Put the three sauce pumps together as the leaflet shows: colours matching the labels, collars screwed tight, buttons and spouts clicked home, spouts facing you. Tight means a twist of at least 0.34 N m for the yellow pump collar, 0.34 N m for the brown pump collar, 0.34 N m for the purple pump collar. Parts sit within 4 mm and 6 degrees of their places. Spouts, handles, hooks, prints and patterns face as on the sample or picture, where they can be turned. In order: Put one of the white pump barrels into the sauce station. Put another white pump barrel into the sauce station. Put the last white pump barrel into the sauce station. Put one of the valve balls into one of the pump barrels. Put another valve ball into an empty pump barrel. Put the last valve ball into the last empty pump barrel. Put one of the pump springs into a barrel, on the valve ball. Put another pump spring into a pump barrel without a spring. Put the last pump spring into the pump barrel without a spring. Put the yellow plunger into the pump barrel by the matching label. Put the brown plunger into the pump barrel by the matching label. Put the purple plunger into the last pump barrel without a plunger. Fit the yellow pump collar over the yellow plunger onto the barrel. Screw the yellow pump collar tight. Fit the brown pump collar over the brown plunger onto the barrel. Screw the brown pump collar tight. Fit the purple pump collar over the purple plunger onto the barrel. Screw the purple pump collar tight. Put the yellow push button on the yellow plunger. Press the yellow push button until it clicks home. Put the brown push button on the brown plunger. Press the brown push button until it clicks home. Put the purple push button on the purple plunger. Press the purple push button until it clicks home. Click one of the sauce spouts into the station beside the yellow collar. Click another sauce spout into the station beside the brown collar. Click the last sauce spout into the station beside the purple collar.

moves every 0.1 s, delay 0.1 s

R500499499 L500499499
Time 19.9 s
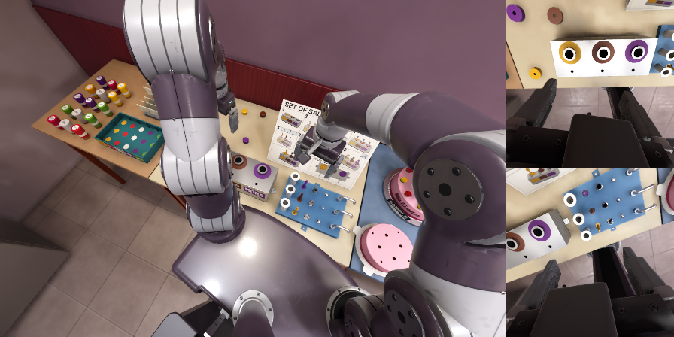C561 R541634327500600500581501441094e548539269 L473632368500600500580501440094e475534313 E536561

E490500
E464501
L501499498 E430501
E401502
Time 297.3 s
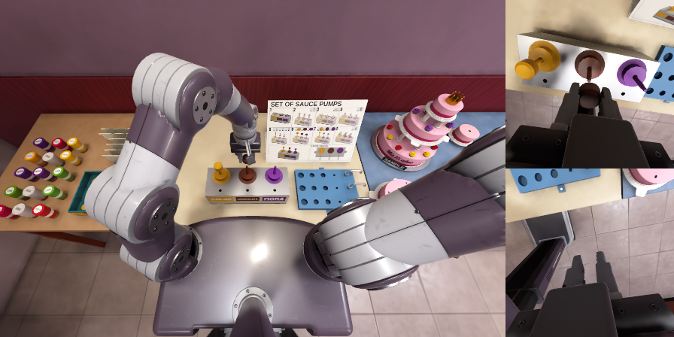C561 R601644285501600500600499499021e555536269 L493663347500600500600500499031e472551309 E500562

L499524499
L499518499
L499512499
hold
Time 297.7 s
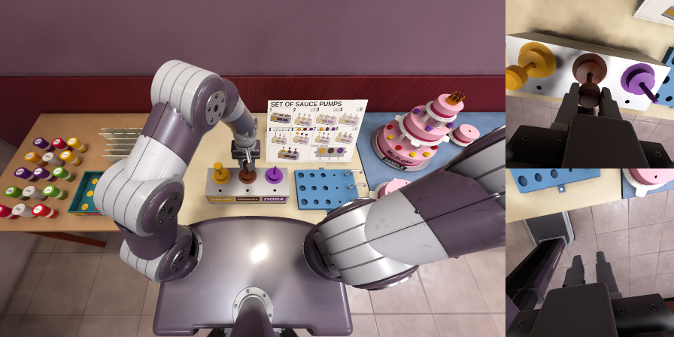C561 R600644285501600500600499499021e555536269 L493671346501600500600499499031e474556313 E500562

L499501499
hold
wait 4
L498499500
hold
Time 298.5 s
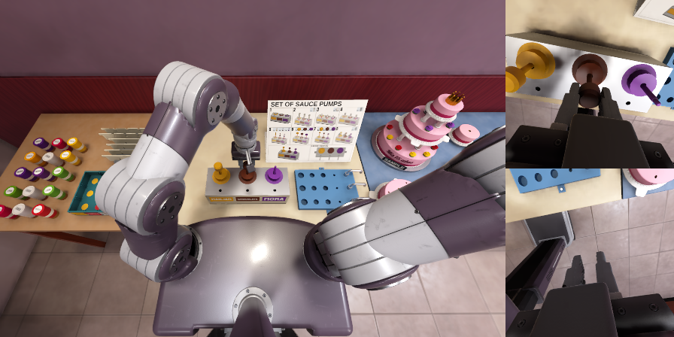C561 R601644285501600500600499499021e555536269 L493671346501600500600499499031e474556313 E500562

hold
hold
L499504499
L499508499500500500510
L499506500500500500509
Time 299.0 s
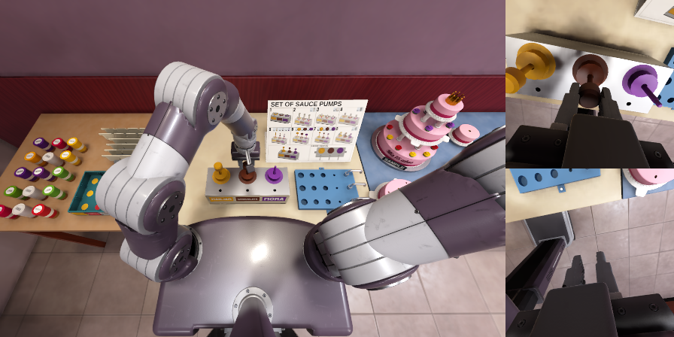C561 R601644285501600500600499499021e555536269 L492673346501600500600499499033e474557314 E500562

hold
hold
L499498499
L499492499
L499486499
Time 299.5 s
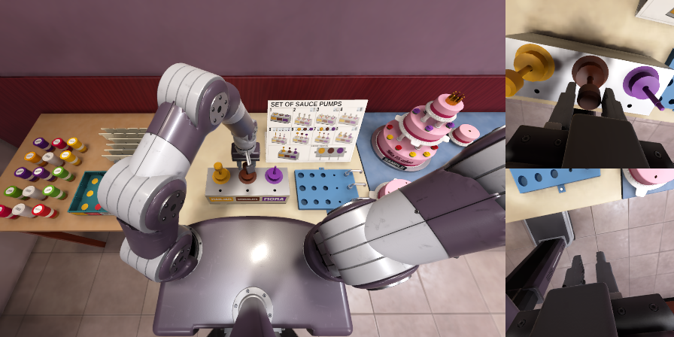C561 R601644285501600500600499499021e555536269 L492673346500600500600500499040e474557313 E500562

L499484499
L499486499
L499491499
hold
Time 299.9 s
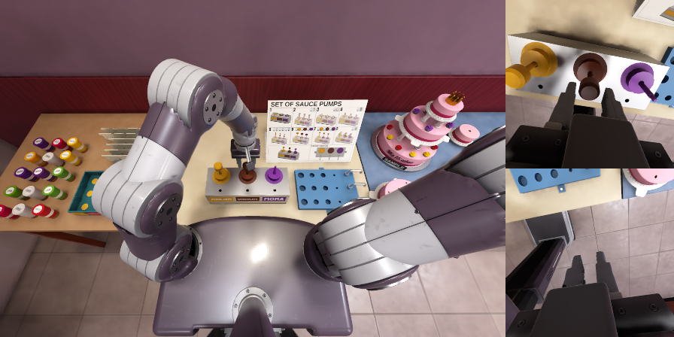C561 R601644285501600500600499499021e555536269 L492667347501600500600499499040e473554311 E500562

hold
hold
L499499499500500500460
hold
hold
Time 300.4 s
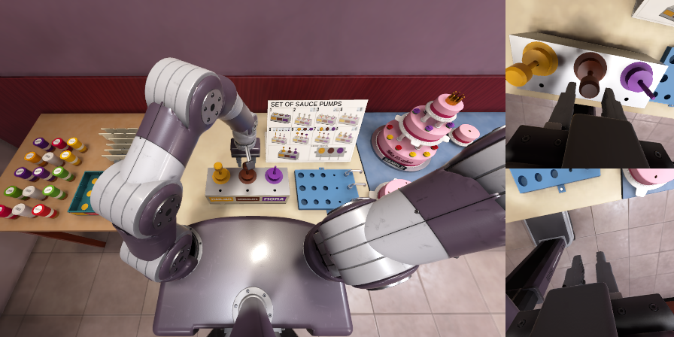C561 R601644285501600500600499499021e555536269 L492667346500600500600500499016e473553311 E500562

L499500500
L500502500
L500505500
L499507499
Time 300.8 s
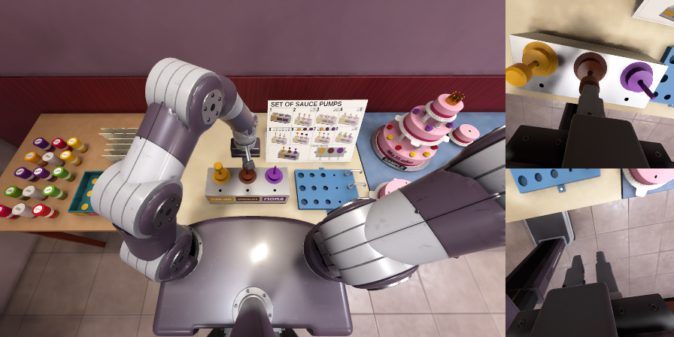C561 R601644285501600500600499499021e555536269 L493668347500600500600500499000e473554311 E500562

L498507499
L498509499
L498512499
L498513499
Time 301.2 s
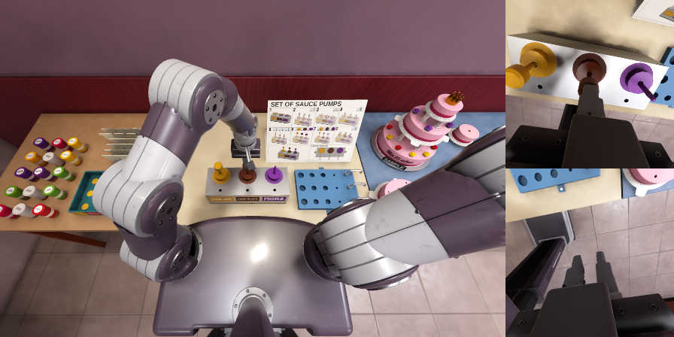C561 R601644285501600500600499499021e555536270 L493669347501600501600499499000e473555313 E500562

hold
hold
L498508499
L498503499
